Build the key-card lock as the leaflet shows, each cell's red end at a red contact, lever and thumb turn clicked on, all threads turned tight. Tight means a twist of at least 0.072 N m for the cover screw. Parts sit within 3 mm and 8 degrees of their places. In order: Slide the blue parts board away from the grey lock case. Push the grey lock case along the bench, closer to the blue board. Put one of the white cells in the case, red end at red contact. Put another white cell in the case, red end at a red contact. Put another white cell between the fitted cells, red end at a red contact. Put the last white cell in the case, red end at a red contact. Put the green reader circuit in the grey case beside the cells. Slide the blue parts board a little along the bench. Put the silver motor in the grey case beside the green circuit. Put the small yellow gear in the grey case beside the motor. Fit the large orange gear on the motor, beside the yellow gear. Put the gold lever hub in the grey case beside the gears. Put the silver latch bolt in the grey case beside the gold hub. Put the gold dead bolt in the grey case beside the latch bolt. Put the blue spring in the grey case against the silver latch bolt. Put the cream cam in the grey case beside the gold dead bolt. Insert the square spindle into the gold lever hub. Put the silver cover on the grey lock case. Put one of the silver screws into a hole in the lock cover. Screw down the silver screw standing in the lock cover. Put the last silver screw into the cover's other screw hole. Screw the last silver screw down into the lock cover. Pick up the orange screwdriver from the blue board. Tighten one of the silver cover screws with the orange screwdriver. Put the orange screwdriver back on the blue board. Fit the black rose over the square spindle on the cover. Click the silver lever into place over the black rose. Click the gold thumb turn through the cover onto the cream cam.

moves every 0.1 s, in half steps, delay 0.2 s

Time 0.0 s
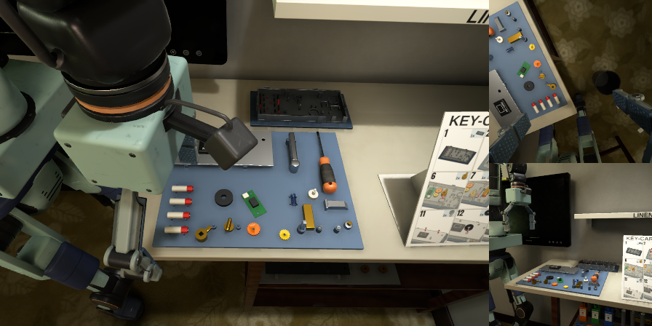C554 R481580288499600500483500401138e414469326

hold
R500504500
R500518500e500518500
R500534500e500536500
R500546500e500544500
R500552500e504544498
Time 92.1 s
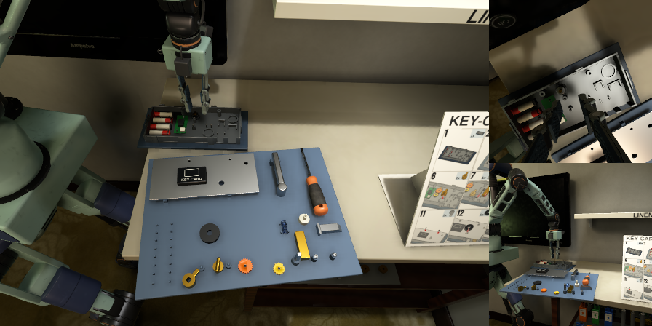C554 R475633390501600500598499481033e456514322

R555498392e479498427
R552498392498502500500e479502431
R553496392
R553496392
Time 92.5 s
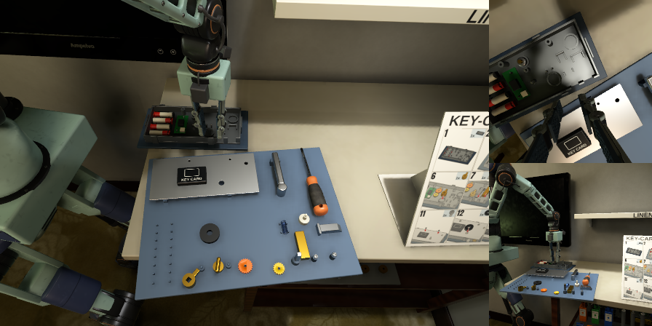C554 R486633367501600500598499480033e452512306

R552496394498502500500
R555496392
R555496392e486520443
R553498392498502500500
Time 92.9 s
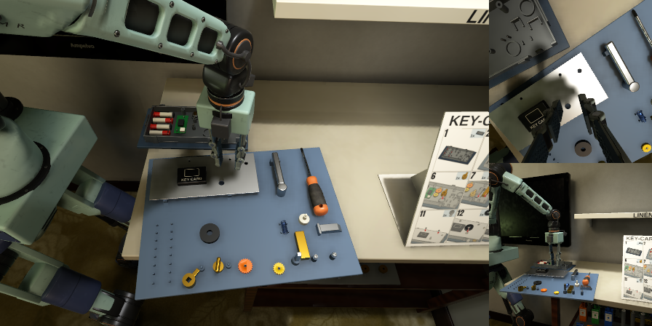C554 R498631343500600500598499479033e446514291

R552498394
R554496394
R555496392500502498500
R553496392e498534462
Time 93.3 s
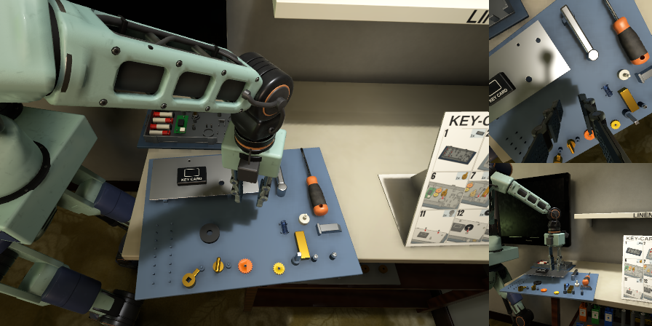C554 R509631319500600500598500478033e444519280

R548498400498502500500e503536466
R541504420
R528512445
R515526473
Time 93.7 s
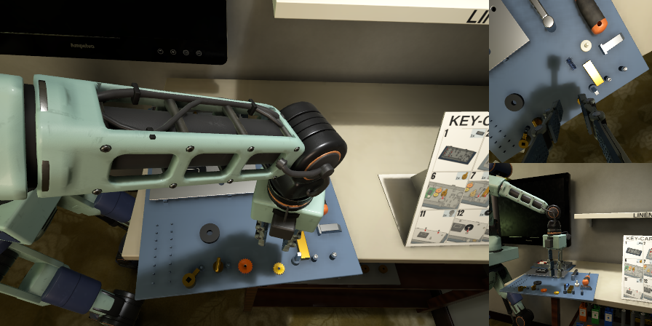C554 R520630296500600500597500477033e443526271

R504538490
R502528500
hold
hold
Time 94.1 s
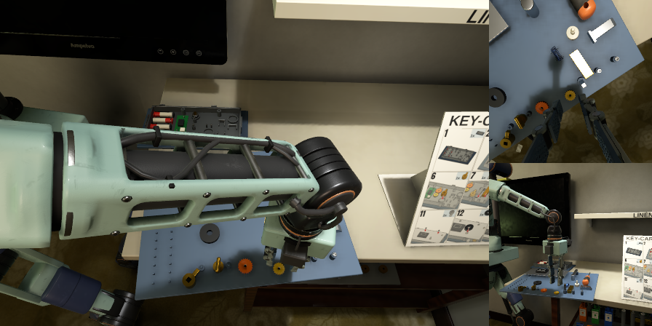C554 R523636290500600500597500477033e446531269

hold
R500508500500516500500
R500518500502530500500
R500526502502524500500
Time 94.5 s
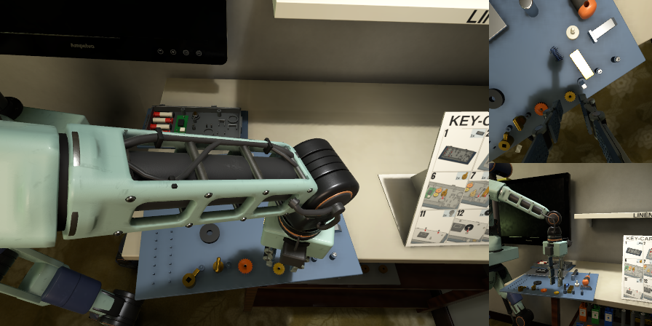C554 R523637290500600499597500475033e446531269

R498528500500514500500
R500530502e508516494
R500528502
R500522500
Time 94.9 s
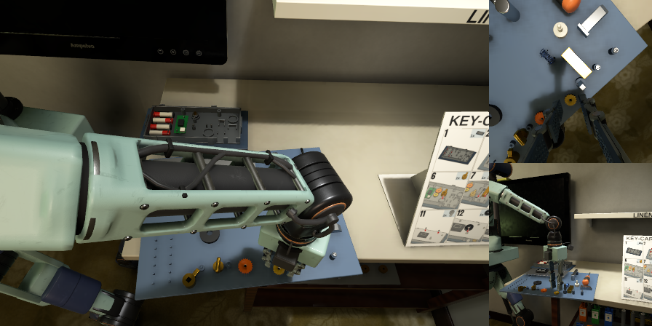C554 R523642291500600500592500460033e448532270

R500512500
R500506500
hold
hold
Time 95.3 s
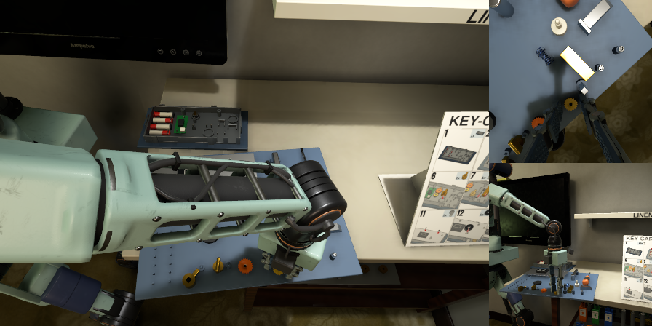C554 R523647291500600500592500460033e449535269

R500498500500500500486
hold
R500500500
hold
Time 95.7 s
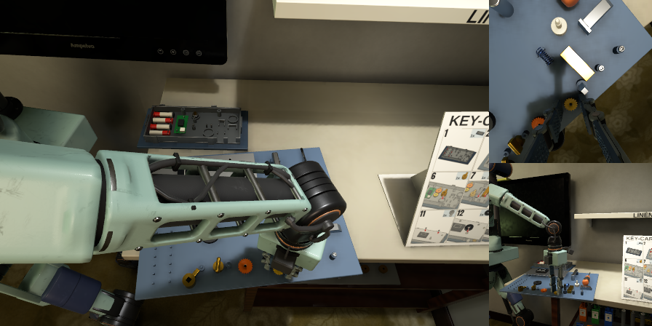C554 R523647291500600500592500460028e449535269

hold
R500500500500500500495
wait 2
R500486500
R500468500
R498440500
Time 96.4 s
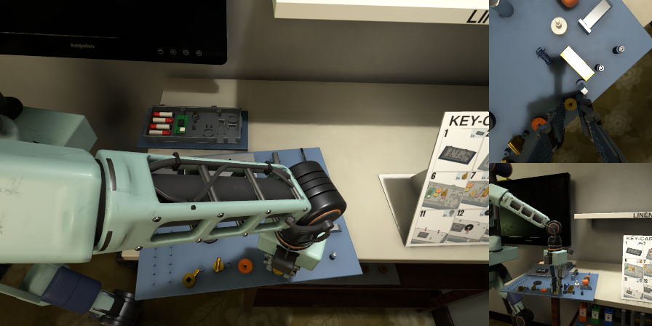C554 R523646291500600500592500460022e449535269

R496422504500502500500
R487428523500504500500
R476450545500506502500e481464517
R463476573500510502500e485466523
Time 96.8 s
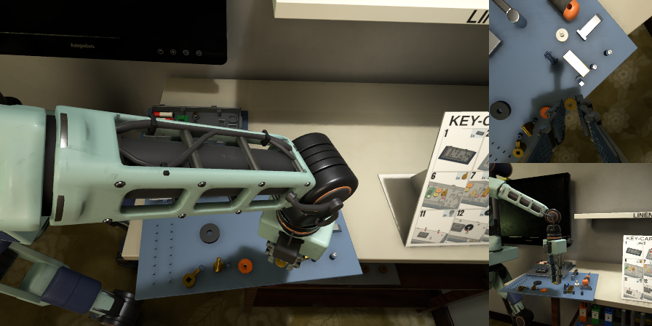C554 R522632292501600500591499459022e445528270

R450498592500514500500e491464534
R444508604500514500500
R444508606502514500500
R444508606502514502500
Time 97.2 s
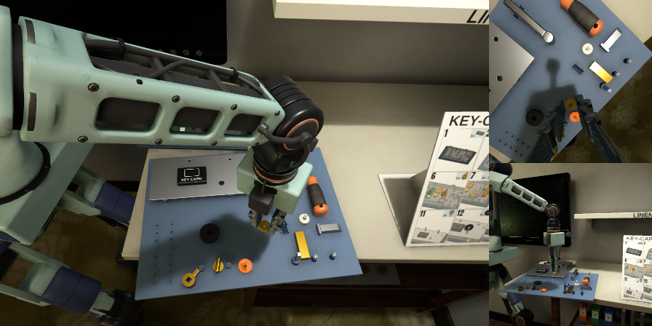C554 R513628309501600499587499451022e441520276

R444508604502516502500
R444508604502516500500e508478550
R442508604502514500500e510482550
R442508606502514502500e512484557
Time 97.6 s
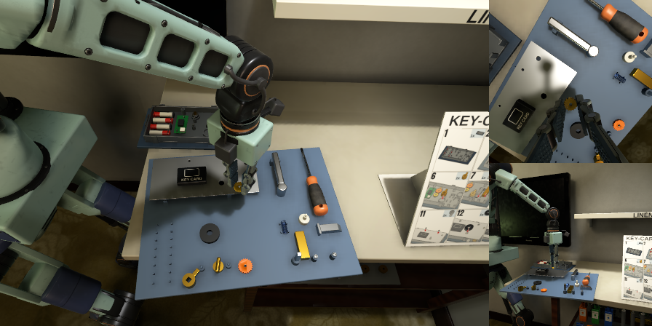C554 R501630332501600499581499441022e442512288

R444506606502514502500e514486561
R444506606500516500500e515488565
R444508604500516500500
R444508604502514502500
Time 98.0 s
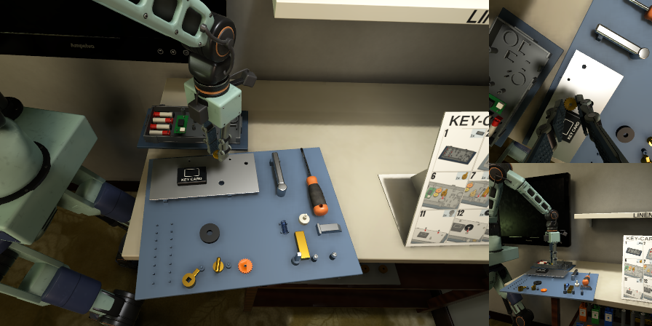C554 R488632356501600499574499433022e444508301

R446506602502514502500
R450506590502512500500
R461508570502510500500
R476518541502506500500
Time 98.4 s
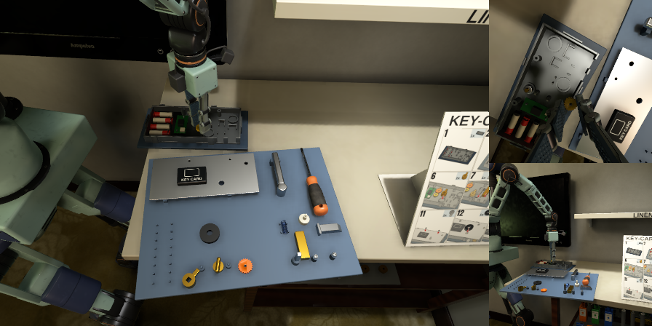C554 R476634378501600498566498425022e448507317

R491530518
R496522506
hold
R500500498500502500500
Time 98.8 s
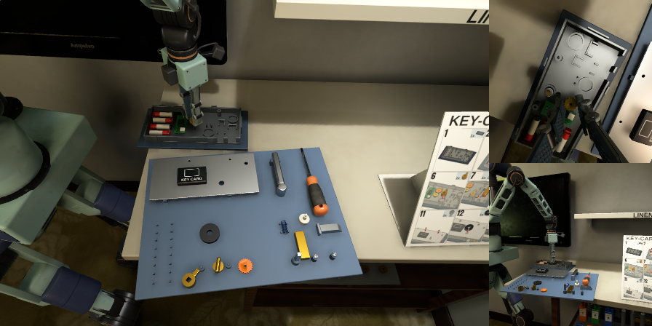C554 R472638387501600499563499423022e450508326

hold
hold
R498504498e504504494
R496510494
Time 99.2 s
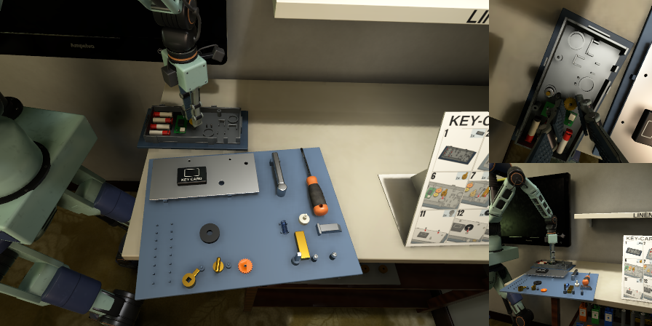C554 R472638387501600499563499422022e451509326

R496510496
R498506500
R500506500
R502508500
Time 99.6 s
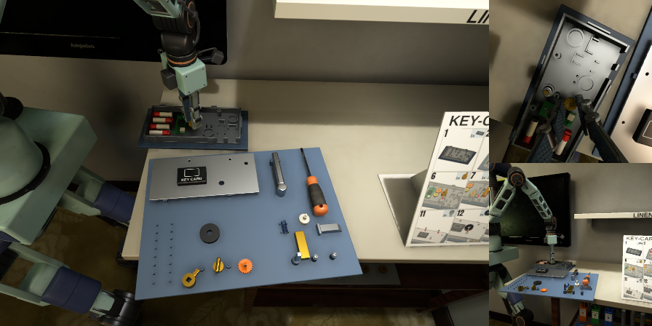C554 R471640386501600499563499422022e451509326

R500510500
R500508500
hold
hold
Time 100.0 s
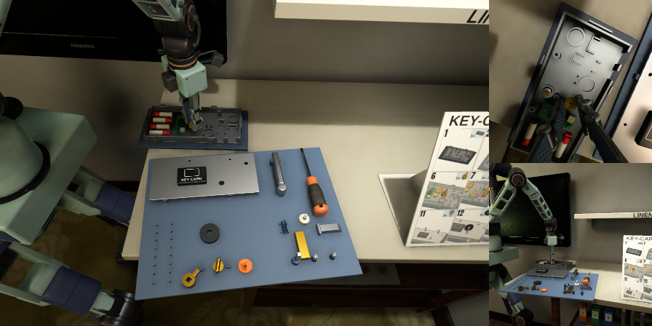C554 R471642386501600499563499422022e452510327

R500502500500500500510
R500502500500500500504
hold
hold
hold
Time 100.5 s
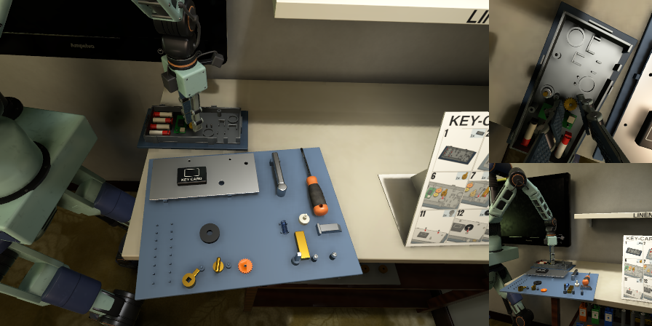C554 R471642386501600499563499422032e453510327

hold
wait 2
R502470496
R504444490500498498512
R511456468
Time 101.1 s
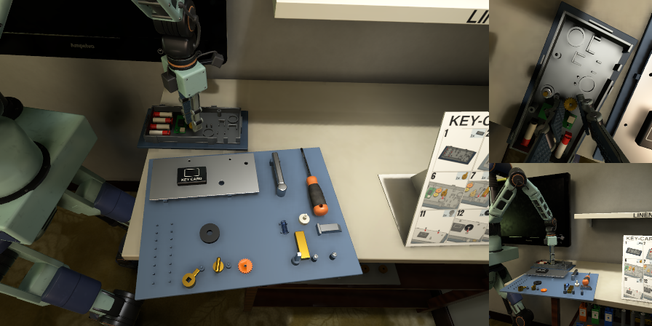C554 R471641386501600499563499422027e452510327

R520484445500498500500
R531496417500498502500e485494437
R540498396500496502500
R543500386500496500500
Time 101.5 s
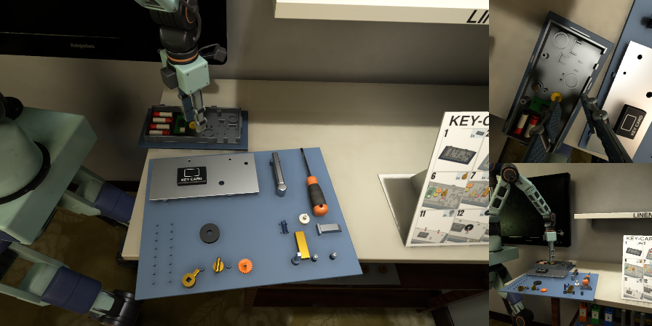C554 R474634377501600500564499423039e446505320

R543500384500496500500
R543498386498496500500
R543500386498496500500e481510435
R543500386498494500500
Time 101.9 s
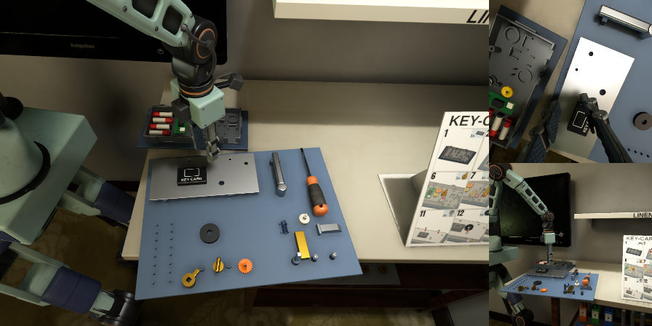C554 R483633352501600500566500425039e441505304

R543500386
R543500386498496500500
R545500386498496500500
R543500386498496500500e490526446
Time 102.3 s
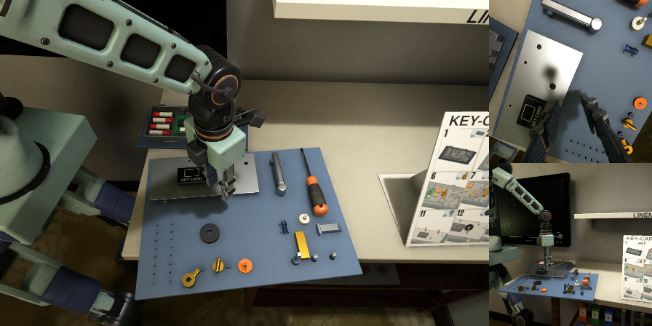C554 R493633326500600500569500427039e436507290

R543500388498496500500e490528448
R538498397498496500500e494526458
R531502417e497524468
R520514449498498498500e505520478
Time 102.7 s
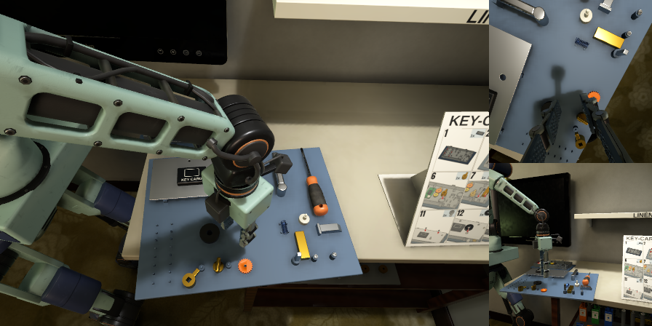C554 R502633301499600500571501430039e434513278

R509524474
R502516492
R502504502
R500500502
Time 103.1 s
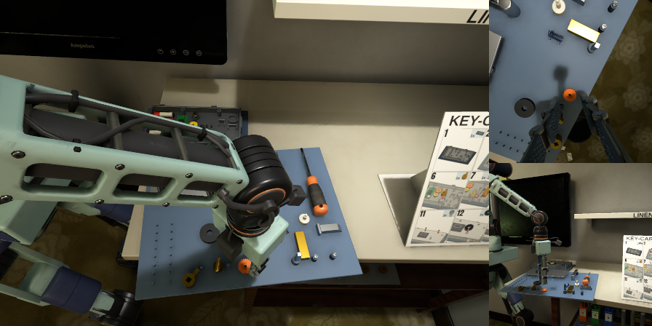C554 R505636291500600500572500431039e435518272

hold
R500502500
R502510502
R502518506
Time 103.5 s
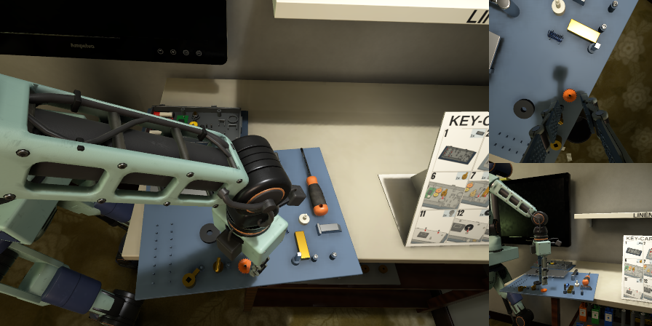C554 R505637291500600499572500431039e435518272

R502524504
R500528502
R500530502
R500528500
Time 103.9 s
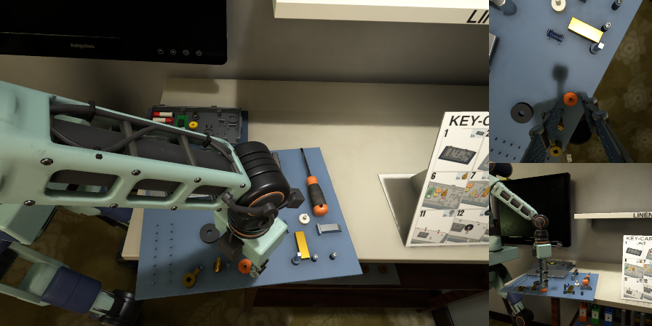C554 R506641292500600499572500431039e437520272

R500520500
R500512500
R500506500
hold
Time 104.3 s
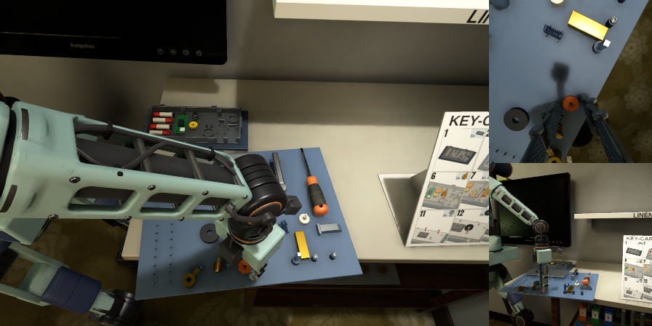C554 R506646292500600499572500431039e440522271

hold
R500498500502500500485
hold
R500500500500500500500
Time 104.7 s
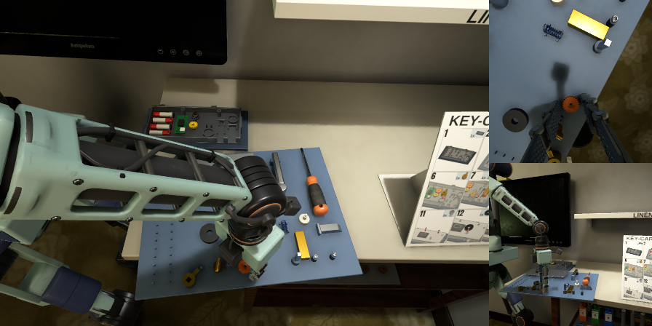C554 R506647292500600500572500431039e440523271

hold
hold
hold
R500500500500500500495
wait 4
R500476500
R500454504
